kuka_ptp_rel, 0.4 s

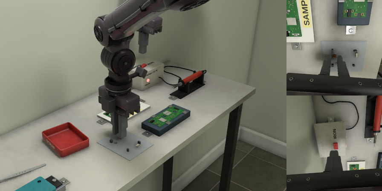R joints 84 14 -111 59 -66 2 66, 594 -114 933, 7 -2 -100, -95 31 -7, 0. L joints 69 32 -106 66 -59 -6 12, 520 223 826, 0 0 -100, -92 39 0, 15. Torso joints 858. Base. Camera 153 960 1358, 33 -82 -46, -92 -38 1

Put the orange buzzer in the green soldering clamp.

L: PTP_REL {A1 -0.86, A2 -0.77, A3 -0.21, A4 -1.54, A5 0.87, A6 0.16, A7 -0.61}
